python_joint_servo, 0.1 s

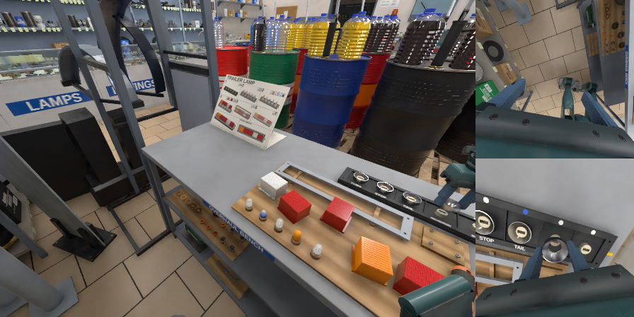R joints 108 91 -116 57 -86 83 -5, 299 -724 67, 0 0 -100, -50 -87 0, 46. L joints 143 61 -113 92 117 -112 31, 401 361 356, 0 -1 -100, 0 -100 1, 110. Torso joints 298. Base. Head -16 35. Camera 114 -24 483, 79 -23 -57, -28 -96 0
right.servo_j([1.892, 1.586, -2.032, 0.988, -1.499, 1.455, -0.083])
right.gripper.move(0.046)
left.servo_j([2.491, 1.062, -1.978, 1.610, 2.035, -1.956, 0.549])
left.gripper.move(0.110)
torso.move(0.298)
base.move(0.000, 0.000, 0.000)
head.move(-0.280, 0.611)

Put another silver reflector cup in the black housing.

right.servo_j([1.863, 1.577, -2.054, 0.974, -1.468, 1.411, -0.092])
right.gripper.move(0.036)
